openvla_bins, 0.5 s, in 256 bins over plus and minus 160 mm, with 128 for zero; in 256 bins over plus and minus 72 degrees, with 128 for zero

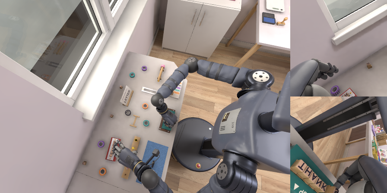R 150 182 873, -11 71 69, 94 30 -16, 4, tips 15 32 124, 16 57 125, 6 45 63, -10 43 56, -22 42 51. L -100 279 738, -20 0 98, 84 52 17, 96, tips 15 12 123, 21 -106 124, 4 -106 125, -13 -107 122, -28 -104 102. Base. Camera 1720, -2 -37 -93

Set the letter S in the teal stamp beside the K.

129 129 132 128 128 127 0 128 128 128 128 128 128 128 128 128 128 128 128 128 128 128 128 128 128 128 128 128 255 128 128 128 128 128 128 128 128 128 128 128 128 128 128 128 128 128 128
